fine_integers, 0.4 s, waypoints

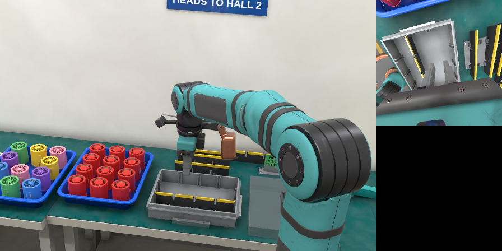R 593 101 93, 5 -1 -100, 95 -32 6, 22. Camera -534 341 806, 87 -18 -45, -18 -98 4
59269,10130,9250,25170,18069,547,2177

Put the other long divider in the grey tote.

69712,-3782,9206,24311,17514,1610,2177
